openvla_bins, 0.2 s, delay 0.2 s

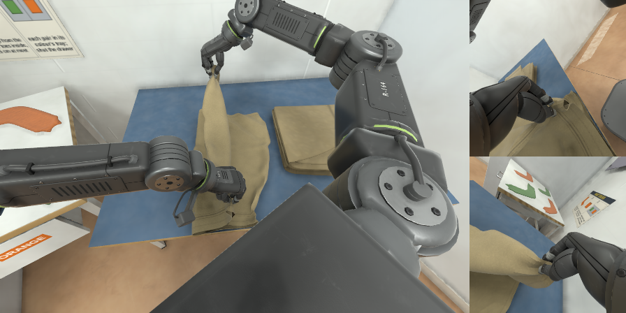R -73 -263 582, -11 57 81, -99 -8 -8, 0, tips 13 30 104, 18 41 105, 2 40 107, -11 39 102, -24 40 91. L -8 103 438, 0 58 81, -96 22 -15, 0, tips 12 -31 105, 18 -44 106, 2 -44 106, -11 -38 102, -23 -40 92. Base. Head -37 54. Camera 531, 0 -58 -81

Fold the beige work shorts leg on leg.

139 131 135 126 110 138 0 128 128 128 128 128 128 128 128 128 128 128 128 128 128 128 132 130 131 126 120 135 0 128 128 128 128 128 128 128 128 128 128 128 128 128 128 128 128 128 128 128 128
